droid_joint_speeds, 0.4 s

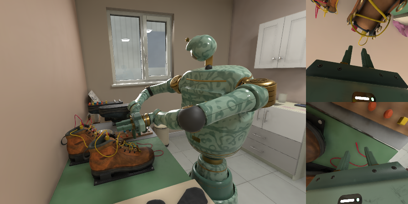R joints 49 75 -62 120 -137 93 79, 367 -356 824, -2 2 -100, -89 -45 1, 44. L joints 89 -6 -107 94 29 -110 -24, 546 -136 1013, 98 -19 -9, 16 95 -26, 28. Torso joints 297. Base. Camera 710 511 1280, -47 -85 -22, -87 49 -3

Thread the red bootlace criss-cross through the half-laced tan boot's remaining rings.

[-0.07, -0.03, -0.03, -0.06, -0.03, -0.09, 0.00, 0.60, -0.41, 0.08, 0.42, 0.27, 0.05, -0.23, 0.61, 0.75, 0.003, 0.000, 0.000, 0.000]
